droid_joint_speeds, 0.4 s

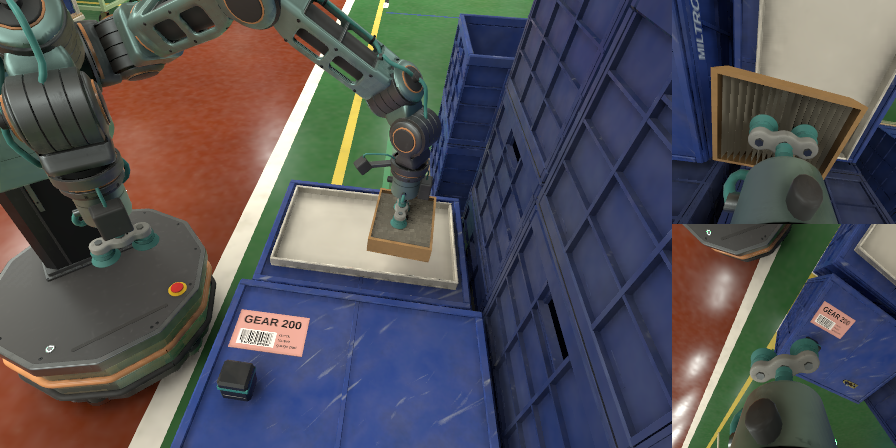R joints 128 -14 63 68 70 -47 -8, 521 85 760, 0 0 -100, 0 100 0, 40. L joints 122 19 -36 77 -29 -41 25, 551 556 598, 1 0 -100, -64 77 -1, 0. Torso joints 341. Camera 950 85 1137, -58 44 -69, 59 81 3

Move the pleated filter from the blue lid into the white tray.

[0.00, 0.01, 0.01, 0.01, 0.00, 0.01, 0.00, 0.00, -0.31, 0.22, 0.09, -0.06, 0.08, 0.27, 0.01, 1.00, 0.000]
